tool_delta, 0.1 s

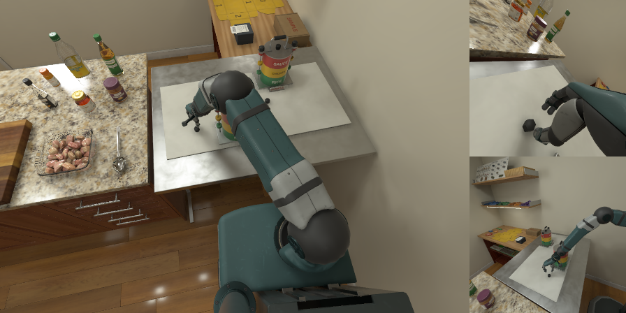R -191 848 639, 1 100 -2, -51 2 86, 37, tips 15 20 124, 24 73 126, 6 73 125. Base. Head -4 62. Camera 934, 0 88 47, 100 0 0

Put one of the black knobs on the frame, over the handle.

R501501507498500499499t500500500 B500500500
